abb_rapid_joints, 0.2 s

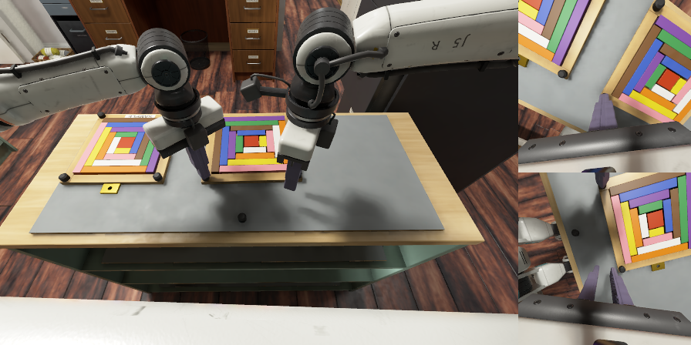R joints 106 24 -106 108 -78 77 10, 398 -60 83, 0 0 -100, 94 -33 0, 26. L joints 81 37 -83 107 83 -94 -70, 432 138 47, 0 0 -100, 65 -76 0, 0. Torso joints 304. Base. Head 2 55. Camera 141 2 462, 58 2 -82, 3 -100 0
T_ROB_R: MoveAbsJ [106.3,23.6,-105.8,107.8,-78.4,76.8,10.3], vmax, fine, tool0;
T_ROB_R: g_MoveTo 26.0;
T_ROB_L: MoveAbsJ [80.5,36.9,-82.6,106.6,83.3,-93.7,-70.3], vmax, fine, tool0;
T_ROB_L: g_MoveTo 0.0;
Set_torso [303.6];
Set_base [0.0,0.0,0.0];
Set_head [1.7,54.9];

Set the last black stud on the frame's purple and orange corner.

T_ROB_R: MoveAbsJ [106.2,23.5,-105.8,107.4,-78.3,76.9,10.0], vmax, fine, tool0;
T_ROB_L: MoveAbsJ [79.4,36.8,-83.3,106.2,82.3,-92.7,-70.5], vmax, fine, tool0;
T_ROB_L: g_MoveTo 0.2;
